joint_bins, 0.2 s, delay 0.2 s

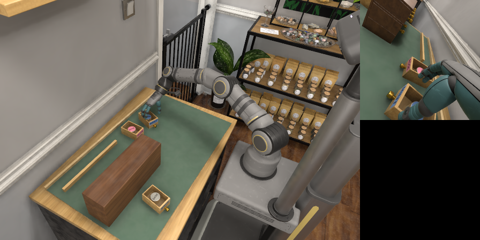R joints 30 67 21 48 27 71 -96, 602 -67 80, -2 14 -99, 40 91 12, 70, tips 13 -2 105, 18 80 106, 4 80 105. Torso joints 482. Base. Camera 98 761 939, 29 -68 -68, -89 -45 7

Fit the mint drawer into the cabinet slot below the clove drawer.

128 133 128 126 128 126 126 222 128 128 128 128 128 128 128 128 128 128 128 128 128
